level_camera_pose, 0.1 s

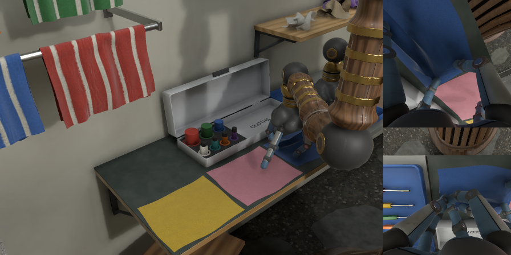R 454 707 1160, -1 100 0, -99 -1 14, 0, tips 0 -6 182, 13 0 171, 1 7 182, -11 2 173. L 299 741 1051, 0 100 0, 74 0 -67, 56, tips 0 35 179, 146 0 157, 0 -40 181, -146 0 158. Base. Camera 1541, -2 52 86, 100 5 0
R613677540499600500401499514000t500500500i500500500m500500500r500500500 L575685513500600500574500433056t500500500i500500500m500500500r500500500 B500500500

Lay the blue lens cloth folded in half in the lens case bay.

Rt500527484i490500494m499463476r517499489 L575686513500600499574499433050i501500500m499505499
